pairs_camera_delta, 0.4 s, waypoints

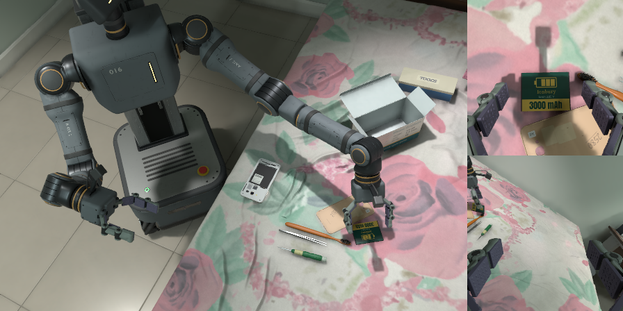R -194 150 1003, 93 31 -18, -31 41 -86, 106. L 373 198 1239, 14 91 39, -99 15 1, 95. Camera 1204, -11 -57 -82

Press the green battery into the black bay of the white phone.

R: position x=+0 y=+0 z=+0 | L: position x=+2 y=+14 z=+21 rotation rx=+0.2 ry=+0.0 rz=+0.2
